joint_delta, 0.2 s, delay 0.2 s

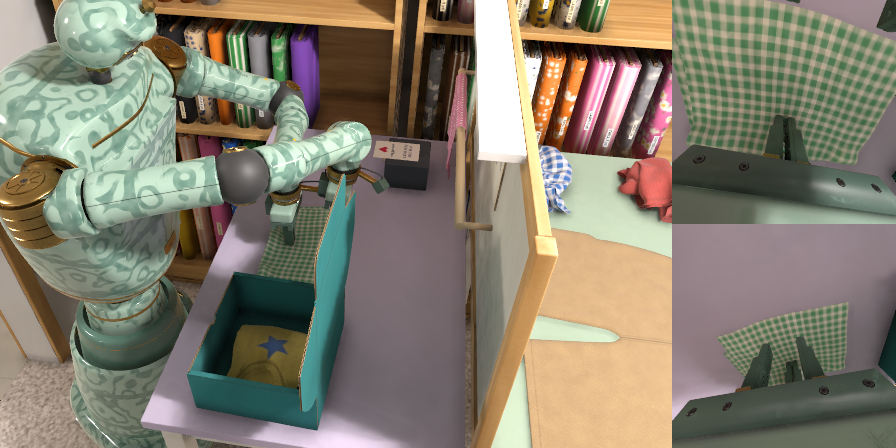R joints 108 -15 -115 56 -90 90 37, 502 103 86, -12 -1 -99, 0 -100 1, 35. L joints 70 33 -80 120 101 -118 123, 396 105 14, 2 0 -100, 1 -100 0, 4. Torso joints 249. Base. Camera 663 -865 944, -12 74 -66, 99 16 0

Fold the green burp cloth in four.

R500499500499500501499500 L498499499498497501499517 B500500500
